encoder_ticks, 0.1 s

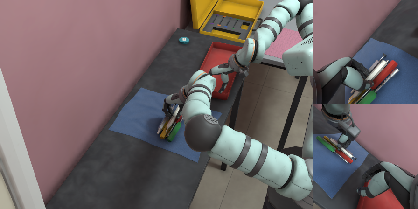R joints 136 82 -105 137 92 -74 116, 486 -156 75, 1 14 -99, 100 -4 0, 24, tips 13 21 105, 18 58 105, 3 58 106. L joints 126 41 -96 97 96 -81 112, 587 -11 32, -3 0 -100, -100 3 3, 10, tips 13 -27 105, 18 -49 105, 3 -49 106. Torso joints 114. Base. Camera 256 923 978, 29 -68 -67, -92 -40 1
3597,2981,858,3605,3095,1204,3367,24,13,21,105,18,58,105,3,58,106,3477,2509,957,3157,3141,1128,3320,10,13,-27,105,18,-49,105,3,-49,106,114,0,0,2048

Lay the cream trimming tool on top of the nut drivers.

3598,2880,850,3619,3047,1183,3504,24,13,21,105,18,57,106,3,58,106,3477,2510,957,3157,3143,1128,3318,10,13,-26,105,18,-50,105,3,-50,106,115,0,0,2048
